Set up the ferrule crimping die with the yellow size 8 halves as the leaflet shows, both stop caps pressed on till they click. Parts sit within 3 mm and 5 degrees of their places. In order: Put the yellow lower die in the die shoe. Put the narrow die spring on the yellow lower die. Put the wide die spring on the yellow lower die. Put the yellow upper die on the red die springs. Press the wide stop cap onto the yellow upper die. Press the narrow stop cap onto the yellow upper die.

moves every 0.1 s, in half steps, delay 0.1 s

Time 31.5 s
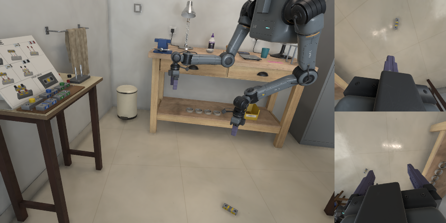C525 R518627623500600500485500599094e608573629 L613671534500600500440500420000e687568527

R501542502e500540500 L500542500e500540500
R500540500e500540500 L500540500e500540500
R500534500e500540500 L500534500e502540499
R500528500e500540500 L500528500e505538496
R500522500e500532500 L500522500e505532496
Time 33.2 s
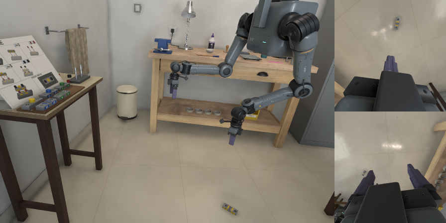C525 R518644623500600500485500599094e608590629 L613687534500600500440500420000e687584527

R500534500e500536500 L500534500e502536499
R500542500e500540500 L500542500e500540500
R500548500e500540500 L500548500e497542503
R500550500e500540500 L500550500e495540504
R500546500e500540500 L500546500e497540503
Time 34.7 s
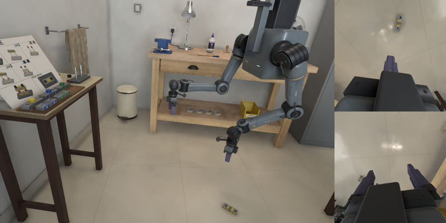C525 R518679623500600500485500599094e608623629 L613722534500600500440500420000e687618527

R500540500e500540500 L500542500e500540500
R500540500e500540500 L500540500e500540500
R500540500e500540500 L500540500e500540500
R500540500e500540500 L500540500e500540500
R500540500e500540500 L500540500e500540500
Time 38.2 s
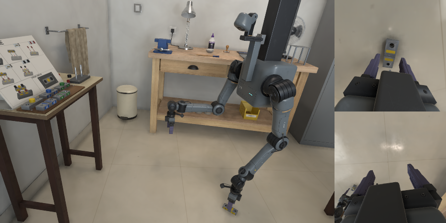C525 R518718623500600500485500599094e608665629 L628797509500600500439500421056e675665520

hold
L503518500
L501536502
R497500500 L497538500
L497530500500500500460
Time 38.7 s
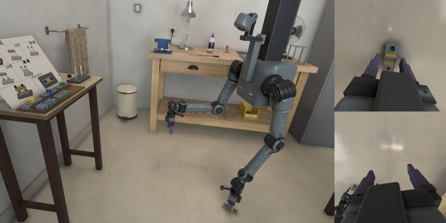C525 R518719623500600500485500599094e608665629 L628802510500600500439500421056e671666518

L500518500499500498460
L503506500499500498460
L503500500
L503500500500498500460
L500500500500498500461
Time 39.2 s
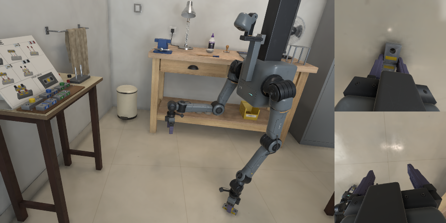C525 R518719623500600500485500599094e608665629 L628805509500600500440500420036e665667517

L500500500500500500500
hold
L500496500
L497478500
L494454500500502500500e557488509
L491432502500510500500
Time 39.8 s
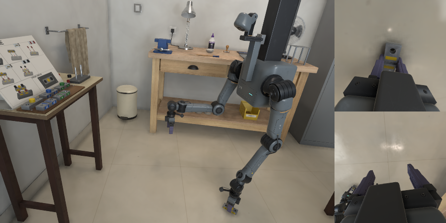C525 R518719623500600500485500599094e608665629 L628802509500600500440500420036e671666518

L487418503500522500500
L481424503501542502500
L480440501501558502500e543488458
L479450500500568500500
L479456500500574500500
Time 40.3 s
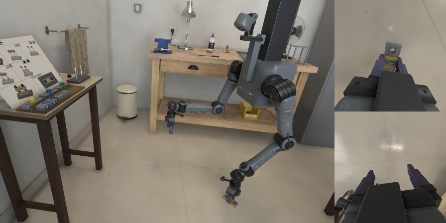C525 R518719623500600500485500599094e608665629 L624783511500600500415500448036e686661512

L480458501500576500500
L480460504500574500500
L480460504500574500500e497494432
L479460503500576500500e491494431
L477458501502576499500e487494438
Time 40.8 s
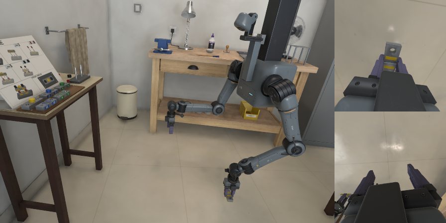C525 R518719623500600500485500599094e608665629 L619771512500600499402500518036e687660494

L477460501502574499500e482494445
L476460502500574500500e479494447
L477460504500574500500e474496451
L475460505500574500500e471496457
L475460505502574499500e470496462
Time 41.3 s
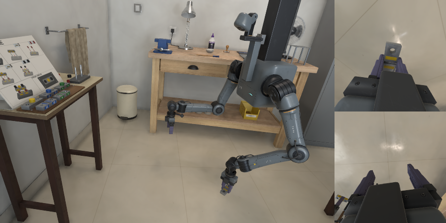C525 R518719623500600500485500599094e608665629 L613761512500600499439501579036e680658479

L476460502502574499500
L476460502500574500500
L477460504500574500500
L477460504500574500500
L477460504502574499500
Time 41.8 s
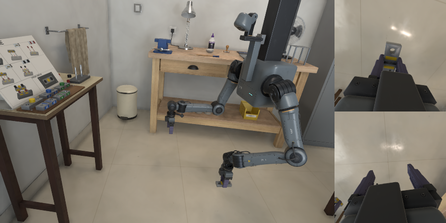C525 R518719623500600500485500599094e608665629 L606750514500600499508501600036e671657471

L477458504502574499500
L477452504500568500500e458504491
L477448504500558500500
L483450501500538500500
L488456502500520500500e471508509
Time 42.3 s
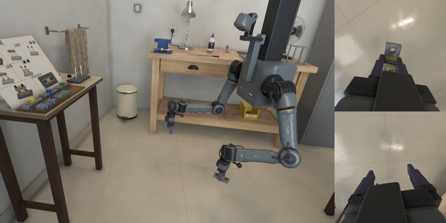C525 R518719623500600500485500599094e608665629 L600737515500600500565500576036e661659470

L494474502e479504503
L498492501
hold
L500498500500500500500
hold
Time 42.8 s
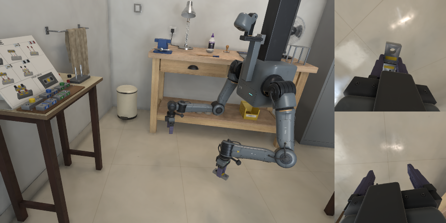C525 R518719623500600500485500599094e608665629 L600733515500600500569500572036e659659470

R500496500 L500494500
R499490498e500490500 L499488498e498492501
R499484498e500482500 L499482498e498482501
R500478500e500474500 L498476501e497476500
R500472500e500470500 L500470500e498470501
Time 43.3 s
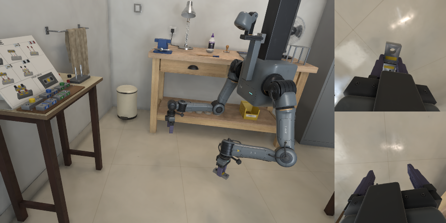C525 R518716623500600500485500599094e608663629 L600731515500600500570500572036e659657470

R500466500e500464500 L500464500e498464501
R500462500e500460500 L500458500e498462501
R500456500e500460500 L499454498e497462503
R499450498e498460501 L499448498e480452483
R499452498e498460501 L499450498e479452481
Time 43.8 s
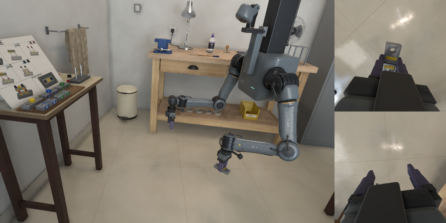C525 R518705623500600500485500599094e608651629 L600719515500600500569500572036e657644469

R497456500e500460500 L497454497e487454488
R500460500e500460500 L500458500e496458498
R500462500e500460500 L501460502e501462504
R501462502e500460500 L503460500e497460500
R500462500e500460500 L502462499e504464505
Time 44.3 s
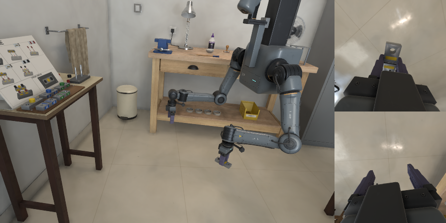C525 R518693623500600500485500599094e608640629 L600707515500600500569500572036e656633467

R499462498e500460500 L499460498e498460501
R499462498e500460500 L500460500e501462504
R500460500e500460500 L499456498e495458497
R500460500e500460500 L501458502e496460498
R500462500e500460500 L499458498e500462503
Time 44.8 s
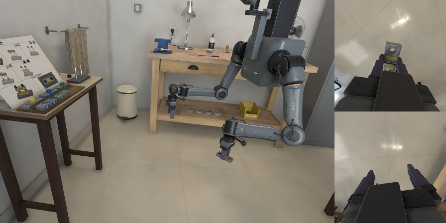C525 R518682623500600500485500599094e608629629 L600696515500600500570500572036e656622467

R500462500e500460500 L500462500e502464506
R500458500e500460500 L500458500e491456492
R500458500e500460500 L500456500e491456492
R499460498e500460500 L499458498e498460501
R499462498e500460500 L499460498e502464506
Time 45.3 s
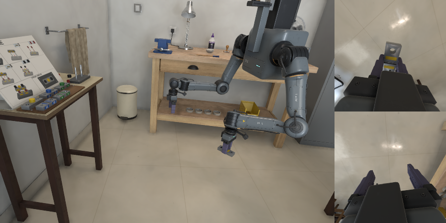C525 R518671623500600500485500599094e608618629 L600685515500600500570500572036e655610467

R500462500e500460500 L500460500e500462503
R500462500e500460500 L500460500e500462503
R500462500e500460500 L500458500e501462504
R500462500e500460500 L500458500e506464508
R500460500e500460500 L500458500e496458498
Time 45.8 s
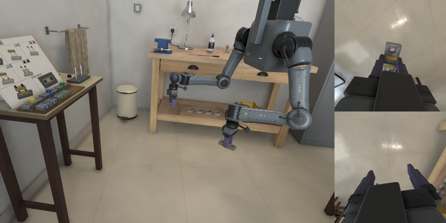C525 R518660623500600500485500599094e608607629 L599674515500600500569500572036e656600468

R500460500e500460500 L502458499e495458497
R499458498e500460500 L497456497e492456494
R499460498e500460500 L499458498e500462503
R500460500e500460500 L500458500e497460500
R501462502e500460500 L501460502e504464507
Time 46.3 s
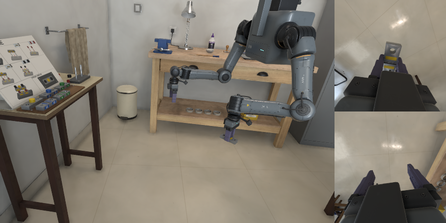C525 R518649623500600500485500599094e608596629 L599663515500600500569500572036e655588467

R500462500e500460500 L499460498e505464509
R499462498e500460500 L502460499e501462502
R499462498e500460500 L499460498e499460498
R500460500e500460500 L499458498e496460498
R500458500e500460500 L500456500e493458495
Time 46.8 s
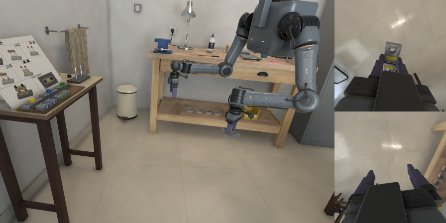C525 R518638623500600500485500599094e608585629 L599652515500600500569500572036e656578468

R500460500e500460500 L500458500e498460501
R500460500e500460500 L500460500e500462503
R500462500e500460500 L500460500e501462504
R500462500e500460500 L499458498e500462503
R499462498e500460500 L502460499e502464506
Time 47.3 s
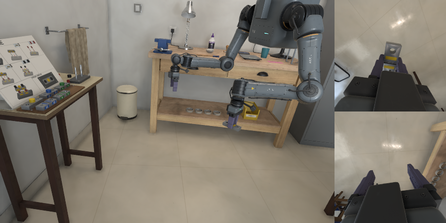C525 R518627623500600500485500599094e608574629 L599641515500600500569500572036e656567468

R499466498e500460500 L500464500e514470520
R500472500e500460500 L500470500e514466514
R501480502e500470500 L501478502e505472503
R500486500e500484500 L500484497e502484499
R499492498e500494500 L500490497e500494500
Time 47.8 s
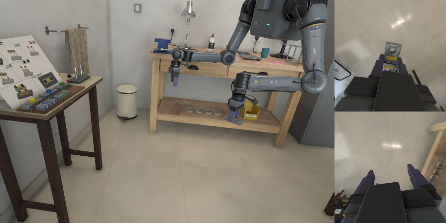C525 R518620623500600500485500599094e608566629 L600634515500600500569500572036e659560470

hold
hold
hold
R500494500 L498492501
R500484500e500486500 L500482500e497488503
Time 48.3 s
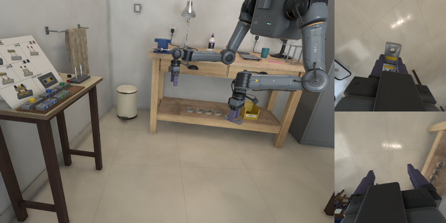C525 R518618623500600500485500599094e608565629 L600633515500600500569500572036e659559470

R500476500e500472500 L499474498e498474501
R499468498e500464500 L499466498e498464501
R499462498e500462500 L500458500e498462501
R500452500e500460500 L500450500e493460498
R500450500e500460500 L500450500e481454484
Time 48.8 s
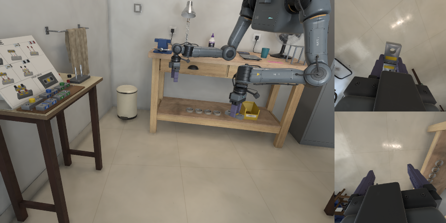C525 R518608623500600500485500599094e608556629 L600623515500600500569500572036e658550470

R500454500e500460500 L499452498e475450477
R499458498e500460500 L499456498e484454487
R500462500e500460500 L500460500e504464507
R501462502e500460500 L501460502e504464507
R501460502e500460500 L503458500e493458495
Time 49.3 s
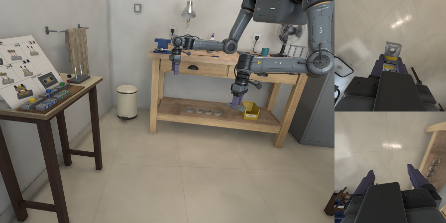C525 R518598623500600500485500599094e608547629 L599612515500600500569500572036e656540468

R499460498e500460500 L497458497e497460497
R497462497e500460500 L499460498e504464507
R500460500e500460500 L501458502e496460498
R501460502e500460500 L501458502e496460498
R500464500e500460500 L497460497e504464507
